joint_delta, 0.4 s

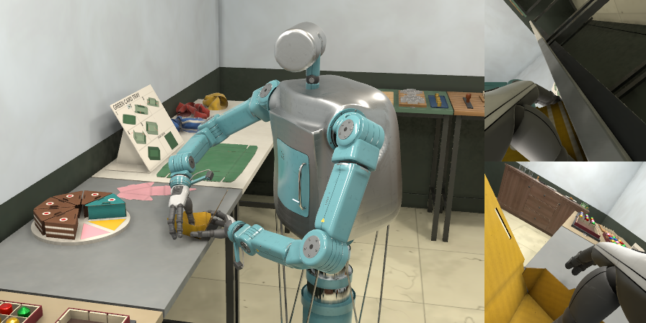R joints 47 54 -62 113 74 -35 -2, 435 -112 826, -6 33 -94, 63 74 22, 96, tips 16 -6 123, 21 106 124, 4 106 125. L joints 38 22 -84 98 55 9 -110, 380 -136 824, 79 -61 -5, 61 79 -3, 96, tips 15 16 121, 21 -107 124, 4 -107 125. Torso joints 271. Base. Camera 924 1500 1598, -37 -88 -31, -92 39 0

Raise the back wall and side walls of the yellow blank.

R495500499496501508493499t501499499i500501500m500500500 L500499501499500500500500t500498501i500502501m500499500 B500500500
